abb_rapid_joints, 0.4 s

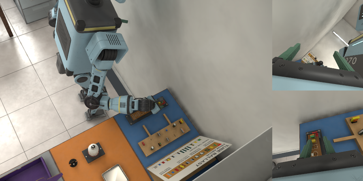R joints -12 17 45 117 -121 70 -40, 314 -505 866, 71 11 -69, 16 -99 0, 37. L joints -23 9 -6 127 -50 54 -74, 253 94 1030, 45 -75 49, -83 -14 54, 110. Torso joints 496. Base. Camera -294 -1039 2464, 28 38 -88, 92 -38 13
T_ROB_R: MoveAbsJ [-12.0,16.8,44.6,116.8,-121.3,70.2,-39.5], vmax, fine, tool0;
T_ROB_R: g_MoveTo 36.8;
T_ROB_L: MoveAbsJ [-22.6,9.0,-5.9,127.3,-50.2,54.4,-73.5], vmax, fine, tool0;
T_ROB_L: g_MoveTo 110.0;
Set_torso [496.0];
Set_base [0.0,0.0,0.0];

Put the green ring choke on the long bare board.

T_ROB_R: MoveAbsJ [-13.3,23.5,54.3,104.0,-109.4,72.6,-50.8], vmax, fine, tool0;
T_ROB_L: MoveAbsJ [-22.6,9.0,-5.9,127.5,-50.3,54.3,-73.5], vmax, fine, tool0;
Set_base [-0.1,0.0,0.0];
